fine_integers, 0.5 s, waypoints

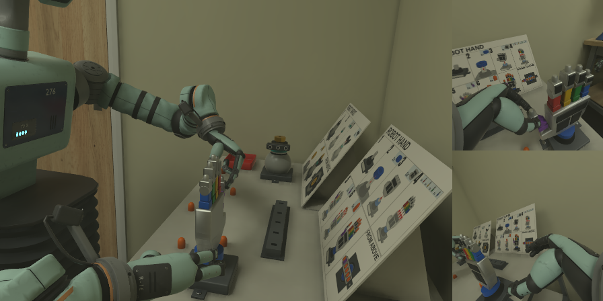R 571 -281 152, -11 92 -38, 98 16 8, 63, tips 12 1 104, 18 77 105, 3 77 105. L 560 -19 164, -5 -55 -83, -100 0 6, 7, tips 14 -24 105, 13 -50 106, 5 -37 53. Base. Camera 707 -669 411, -21 94 -26, 97 22 4
57060,-28121,15154,-13170,-16356,-9807,6319,1247,116,10445,1754,7677,10543,312,7714,10528,55963,-1941,16368,18854,-18454,5051,684,1361,-2409,10489,1300,-4959,10594,524,-3748,5289,0,0,0

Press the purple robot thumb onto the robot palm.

57076,-28132,15140,-13227,-16399,-9798,6371,1253,75,10440,1754,7680,10541,315,7681,10527,55933,-1962,15240,18857,-18460,5056,0,1759,-5501,9091,1929,-1886,8986,519,-3700,5315,2,-3,1
